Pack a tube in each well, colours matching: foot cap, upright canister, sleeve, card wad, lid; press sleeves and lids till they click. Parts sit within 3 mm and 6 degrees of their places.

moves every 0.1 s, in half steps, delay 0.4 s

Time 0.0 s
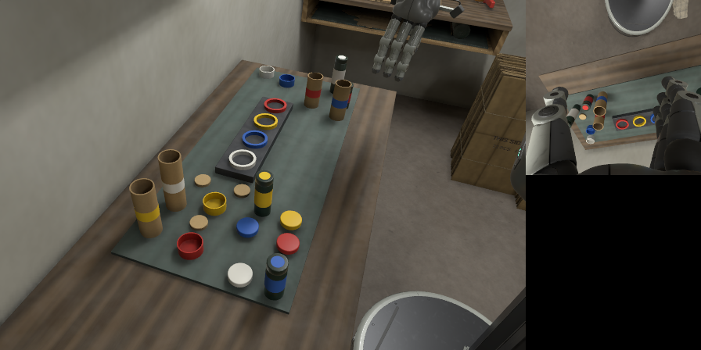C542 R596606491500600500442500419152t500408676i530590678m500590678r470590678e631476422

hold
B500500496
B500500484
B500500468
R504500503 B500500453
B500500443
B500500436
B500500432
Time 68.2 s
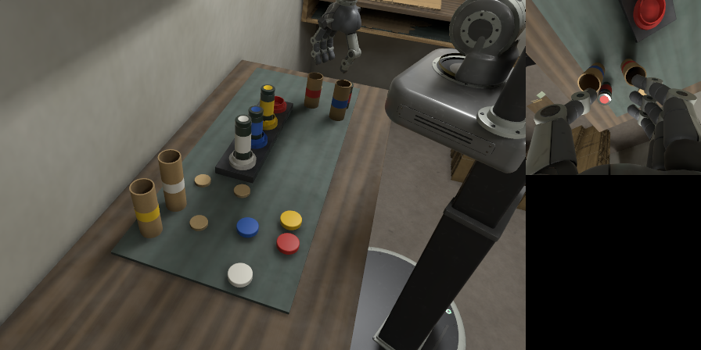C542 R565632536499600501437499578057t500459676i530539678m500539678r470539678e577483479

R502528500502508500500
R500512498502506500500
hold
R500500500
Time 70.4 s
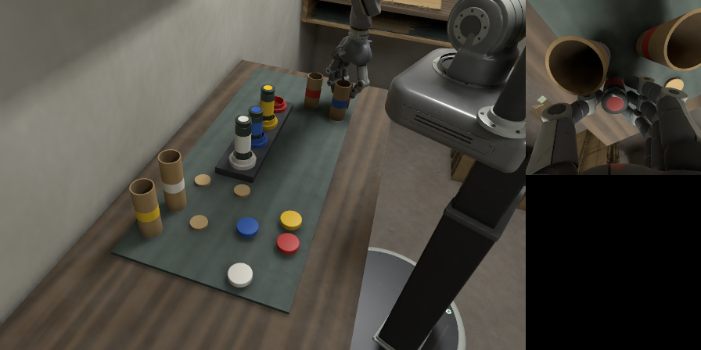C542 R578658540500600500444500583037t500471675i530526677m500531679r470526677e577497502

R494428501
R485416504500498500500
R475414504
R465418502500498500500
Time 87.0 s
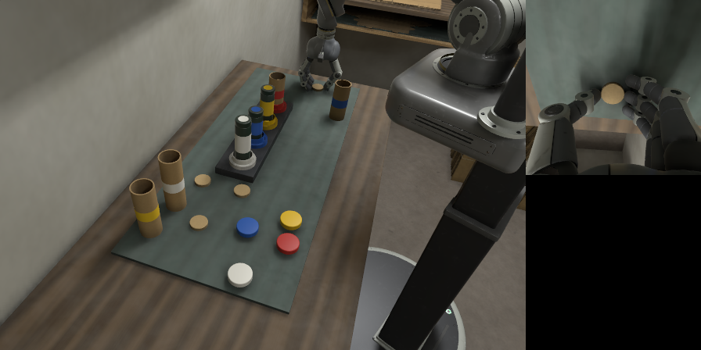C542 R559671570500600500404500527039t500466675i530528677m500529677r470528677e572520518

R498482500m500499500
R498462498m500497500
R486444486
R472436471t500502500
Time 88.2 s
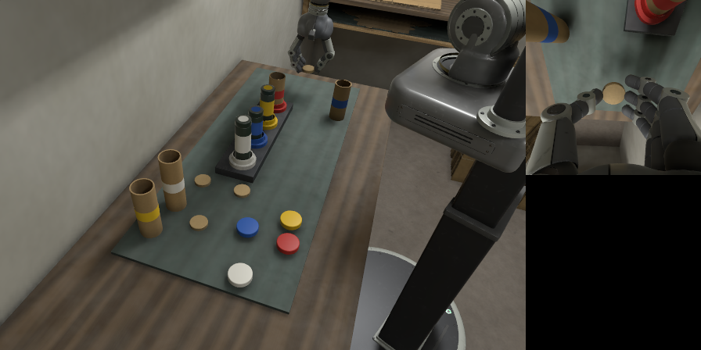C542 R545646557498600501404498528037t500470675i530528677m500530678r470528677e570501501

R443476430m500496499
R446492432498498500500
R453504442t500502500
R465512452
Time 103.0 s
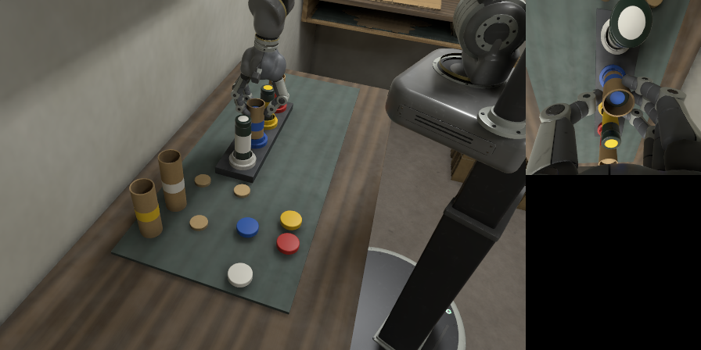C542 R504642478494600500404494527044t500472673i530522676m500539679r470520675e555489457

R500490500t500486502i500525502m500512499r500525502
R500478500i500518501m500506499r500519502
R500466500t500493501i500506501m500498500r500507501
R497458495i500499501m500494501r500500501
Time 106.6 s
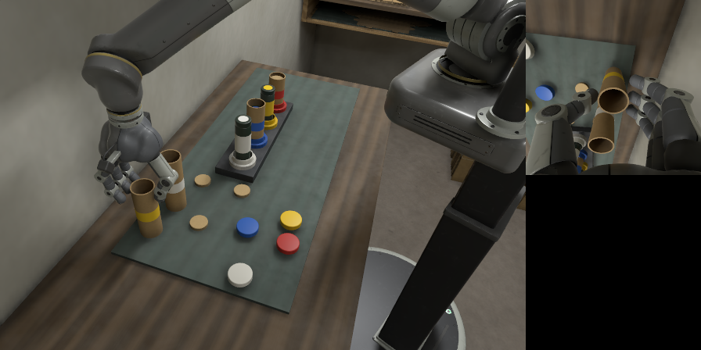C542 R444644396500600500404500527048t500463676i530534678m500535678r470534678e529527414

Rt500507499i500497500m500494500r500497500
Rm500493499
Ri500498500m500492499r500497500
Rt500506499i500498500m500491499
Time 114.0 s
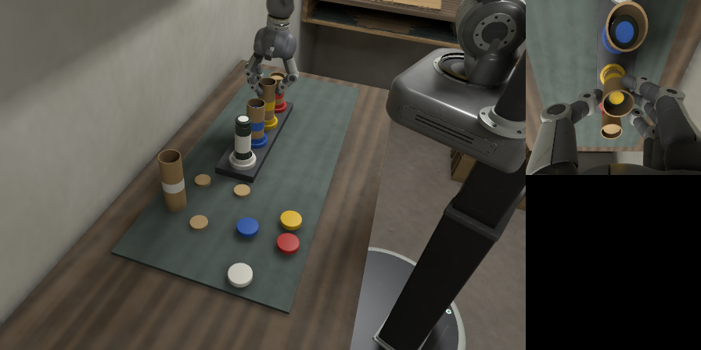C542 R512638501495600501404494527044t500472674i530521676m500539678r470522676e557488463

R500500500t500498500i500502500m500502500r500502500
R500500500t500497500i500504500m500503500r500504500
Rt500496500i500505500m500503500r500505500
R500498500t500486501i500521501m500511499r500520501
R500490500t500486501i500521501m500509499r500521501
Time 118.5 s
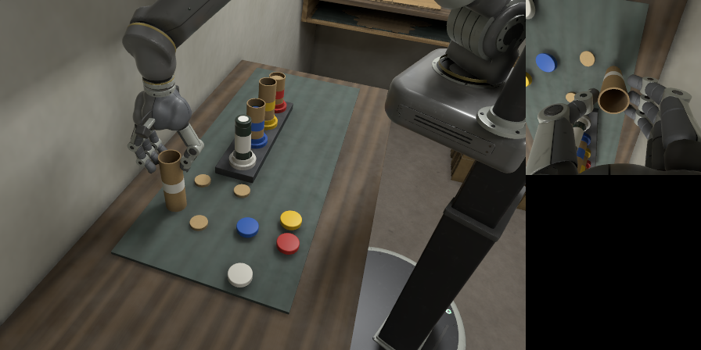C542 R455640417500600500404500526047t500465676i530532678m500535678r470532678e535513419

Rm500492499
R500502500r500499500
hold
R500498500t500508499i500498500m500490499r500498500
R500482502t500514496i500495499m500487497r500495499e505494493
R502462502t500517495i500494499m500485497r500494499
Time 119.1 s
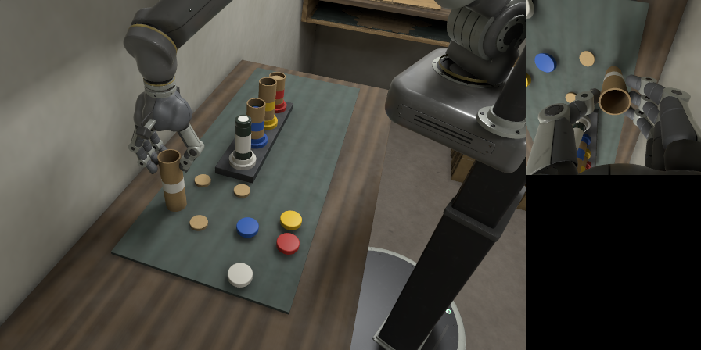C542 R455640417500600500404500526045t500467675i530529677m500535678r470529677e535513419

R514444510t500517495i500494499m500483496r500493499
R527434523i500495499m500481496r500495499
R535424534502500502500t500516495m500478495r500496499
R544420542i500497499
R551420545m500477494r500497499
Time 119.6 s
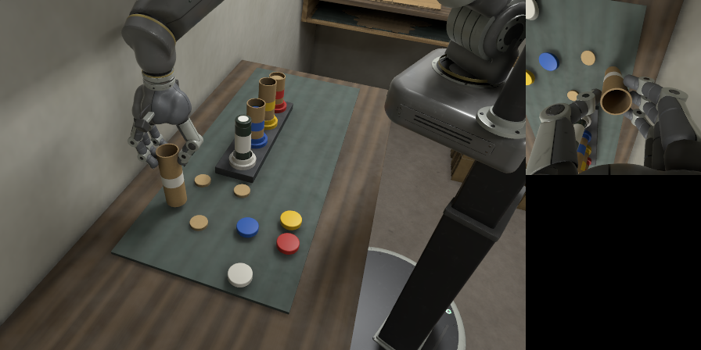C542 R456635417500600500404500526044t500470675i530524676m500537679r470524676e537511418

R555422550500500500500
R558424554
R560428556
R561434559502500500500
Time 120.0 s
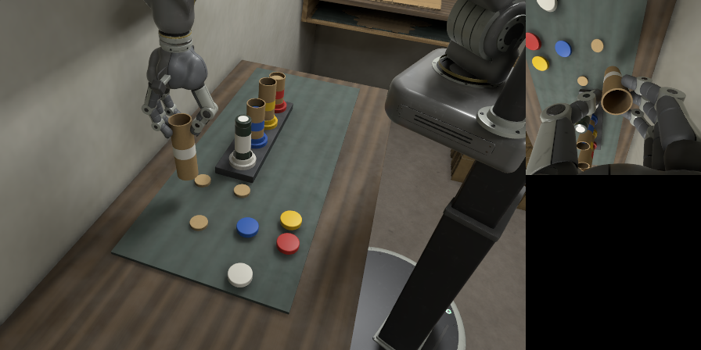C542 R464618425498600500404498526043t500471675i530521676m500537679r470522676e547497422

R563444559
R565456559
R563468559
R554484551500500500500
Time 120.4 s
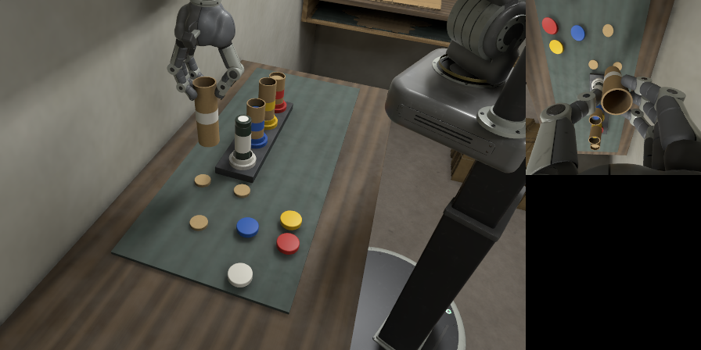C542 R477602437497600500404497526043t500470675i530521676m500537679r470522676e562483429

R544498542
R524510524
R507518507502502498500
R500514500
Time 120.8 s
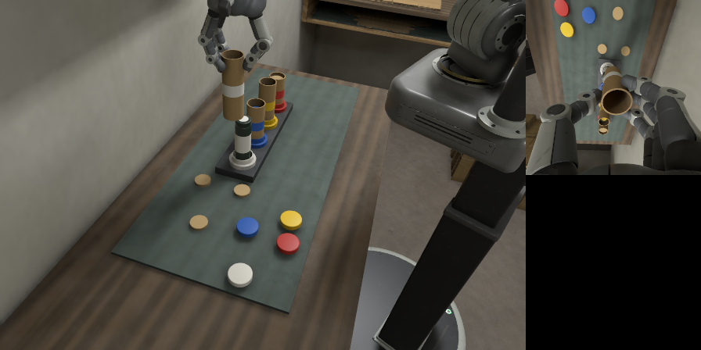C542 R491593450496600501404496526043t500470675i530521676m500537679r470522676e577475435

hold
hold
hold
R498512498
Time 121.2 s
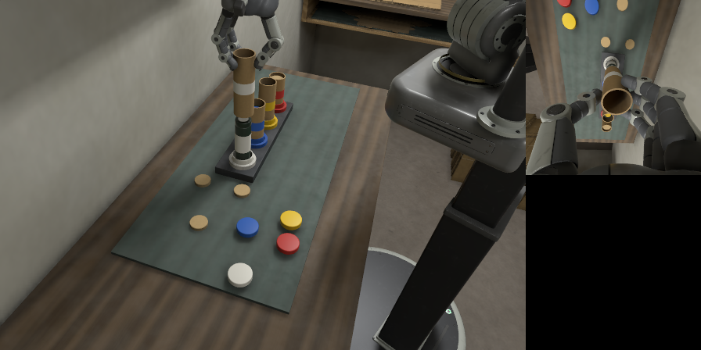C542 R496596454496600501404495527043t500470675i530521676m500537679r470522676e581473438

R500524498500500502500
R502526500
R502526500
R498540500e471514489
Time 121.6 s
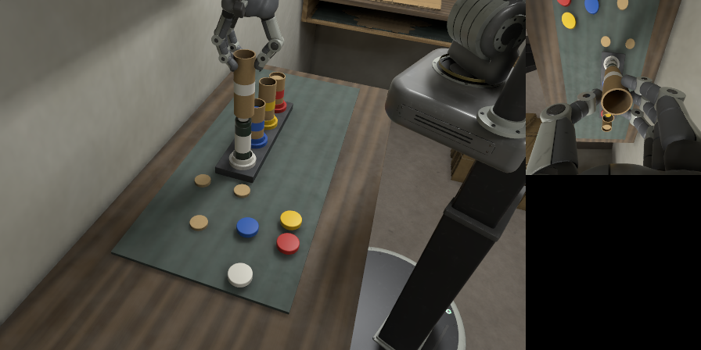C542 R496596455496600501404495527043t500470675i530521676m500537679r470522676e580473437

R494558501499500496500
R492568501499500494500
R489570504497500493500
R491568503497500493500
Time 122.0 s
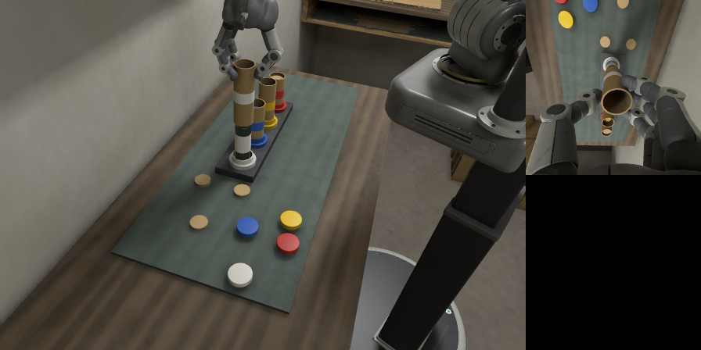C542 R496602454495600501404495527043t500470675i530521676m500537679r470522676e578474437

R491564503497500493500
R496546501499500496500
R504528501
R506516499
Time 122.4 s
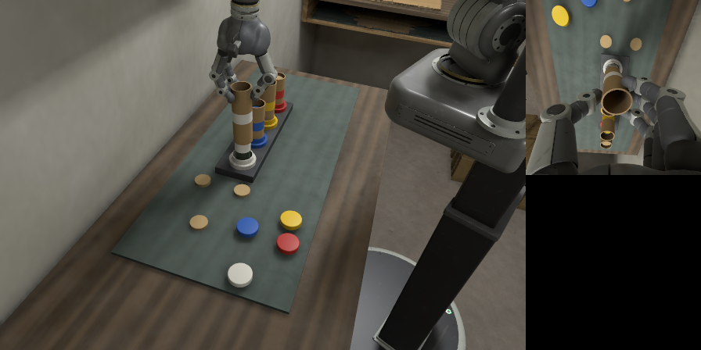C542 R494618455500600500404500527043t500470675i530521676m500537679r470522676e565480435

R504510499
R496506501
R491504503
R493506503
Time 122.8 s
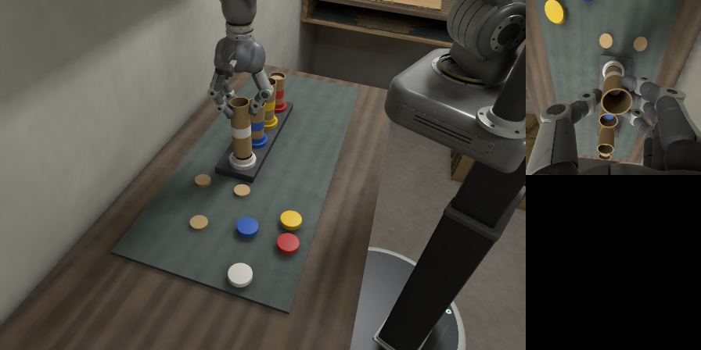C542 R493627455503600499404503527043t500470675i530521676m500537679r470522676e557486436

R498508502
hold
hold
hold
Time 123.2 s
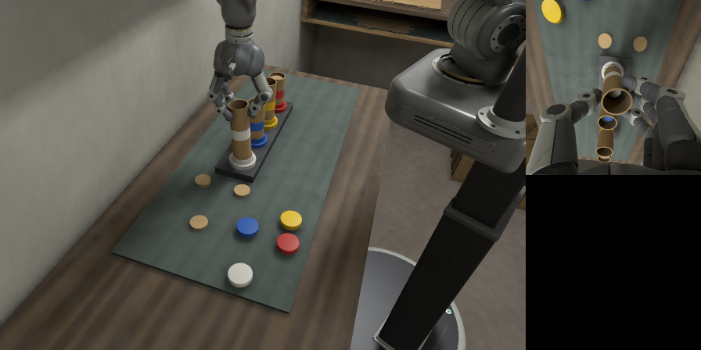C542 R492628455503600499404503527043t500470675i530521676m500537679r470522676e555487436

R515502496502500511500t500515496i500499500m500476493
R526506492505500517500
R521510493504500513500
R508516499
R500524500
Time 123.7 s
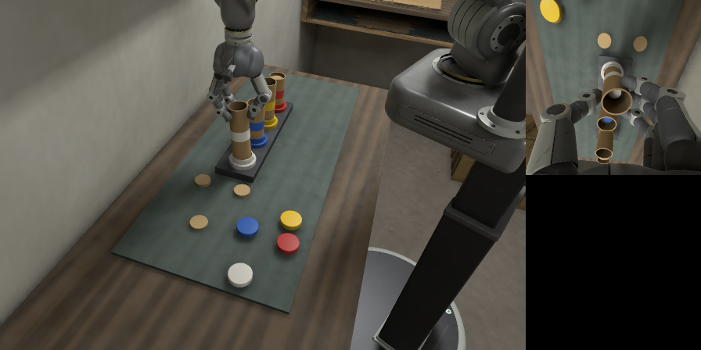C542 R492629455503600499404503527043t500470675i530521676m500537679r470522676e555488436

R498526500
R500522500
R502528500
R502526500t500517495i500498500m500482497
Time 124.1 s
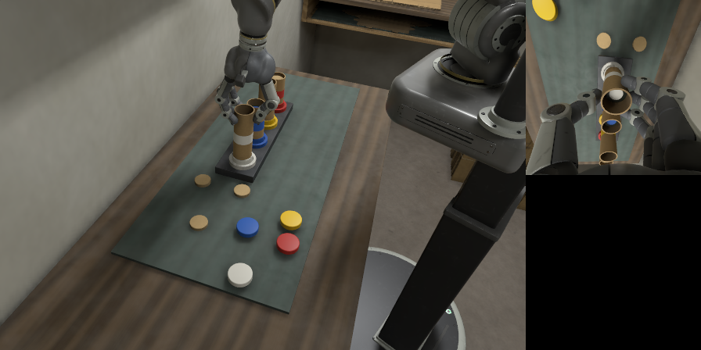C542 R496632454494600502404494527043t500470675i530521676m500536678r470521676e558485435

hold
hold
hold
R500510500t500512497i500498500m500485498r500498500
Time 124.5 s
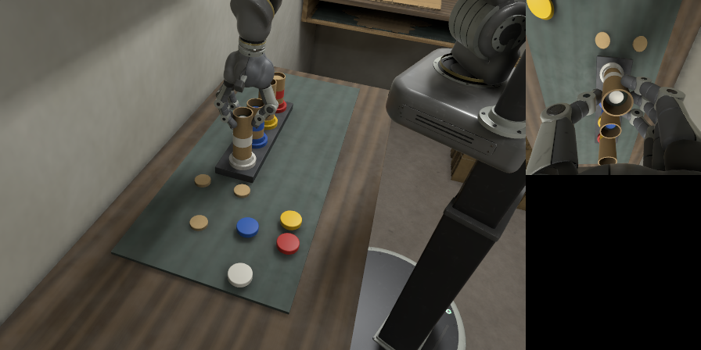C542 R495634454494600502404494527043t500471675i530521676m500537677r470521675e556487436

R500500500t500504499i500499500m500495500r500499500
R500500500t500499500i500501500m500500499r500501500
Rt500498500i500502500m500502500r500502500
Rt500497500i500504500m500503500r500503500
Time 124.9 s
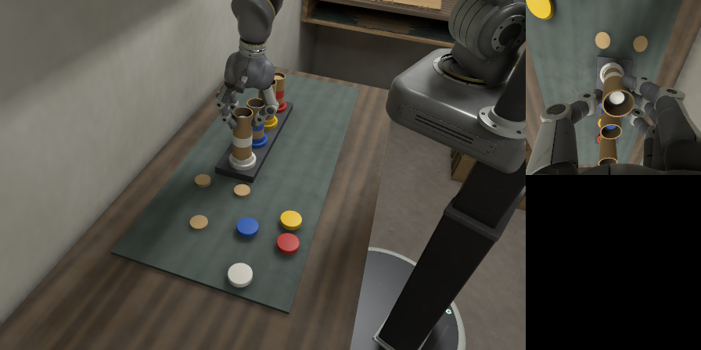C542 R496635454493600502404493527043t500472674i530521676m500539678r470521675e556487436

R500498500t500496500i500505500m500503500r500504500
R500488500t500487501i500520501m500510500r500519501
R500482500i500523501r500523502
R500492500t500490501i500515501m500504500r500516502
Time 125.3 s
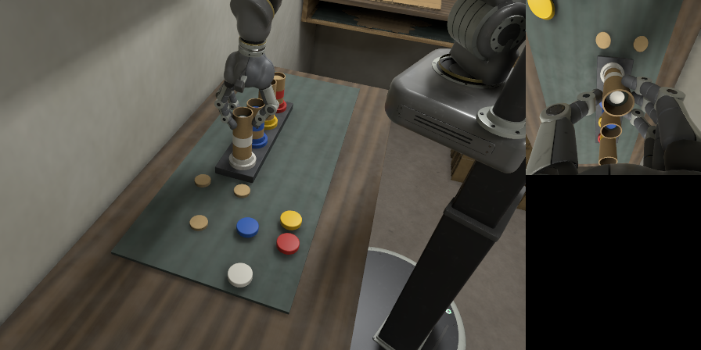C542 R496634454494600502404494527046t500471674i530522676m500540678r470522676e557486436

R496510497500498500500t500494501i500505501m500497500r500505501
R480520476m500494499
R461522451500498498500m500494499e469526465
R453526427m500496500
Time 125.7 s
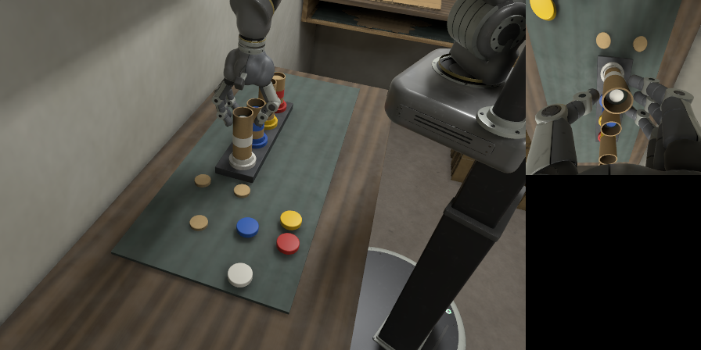C542 R496632454494600501404494527064t500461675i530538677m500549678r470537677e558485436

R451532413500500498500
R456538410
R460542408498502500500
R464546409498502500500
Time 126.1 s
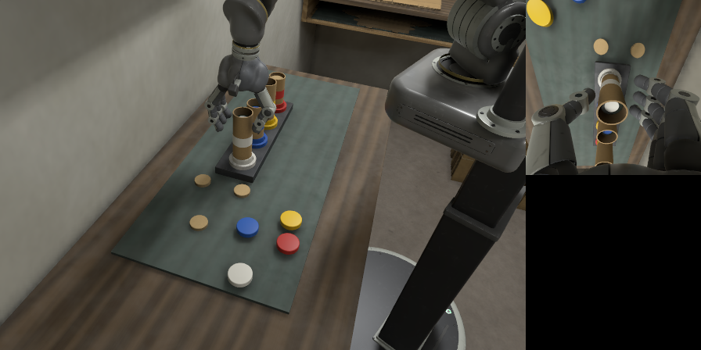C542 R491635449495600501404495526066t500456676i530543678m500545678r470543678e554489432

R466550411
R468556414498500500500
R471560418498500498500
R475560429
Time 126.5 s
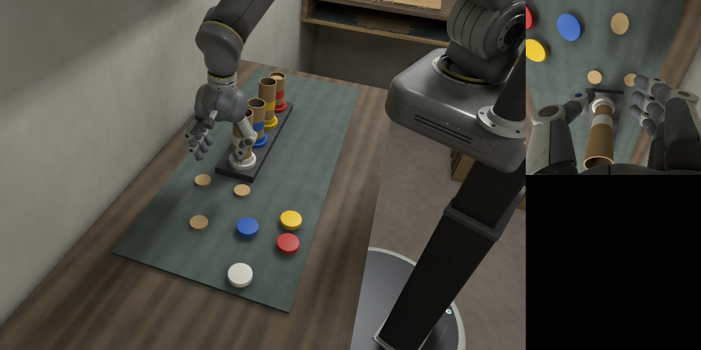C542 R481644429497600501404497526064t500456676i530543678m500543678r470543678e546498421

R479556444
R489544470
R497528491
R500512502
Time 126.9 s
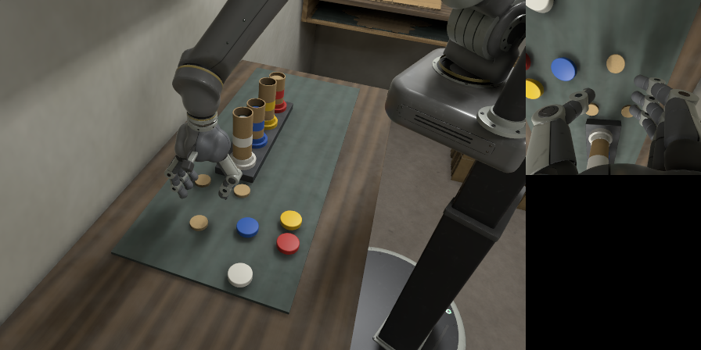C542 R474656409499600501404499527064t500456676i530543678m500543678r470543678e539512410

hold
hold
hold
R502512500t500504500i500496500m500496500r500496500
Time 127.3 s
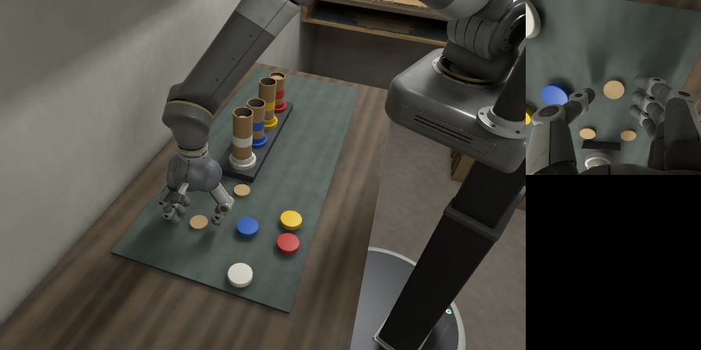C542 R471666401499600501404499527064t500456676i530543678m500543678r470543678e535521405

R502524500t500512500i500488500m500488500r500488500
R500526500t500512500i500488500m500488500r500488500
R500522500t500512500i500487500m500488500r500488500
Rt500502500i500499500m500499500r500499500
